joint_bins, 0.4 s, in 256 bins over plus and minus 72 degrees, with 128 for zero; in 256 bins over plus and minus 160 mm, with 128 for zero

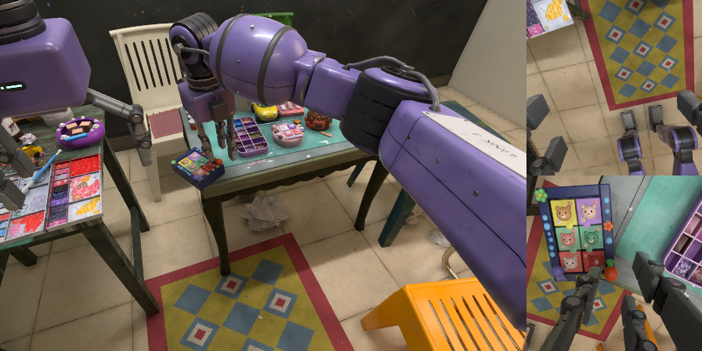R joints 117 45 -57 62 -108 97 26, 809 -98 76, 0 -4 -100, 23 -97 4, 31. L joints 139 72 -71 112 105 -98 73, 598 94 251, 0 0 -100, 0 -100 0, 128. Torso joints 89. Camera 290 -27 493, 67 -24 -70, -33 -94 0

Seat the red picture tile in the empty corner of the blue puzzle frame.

135 131 130 133 132 139 131 142 128 128 128 128 128 128 128 255 128
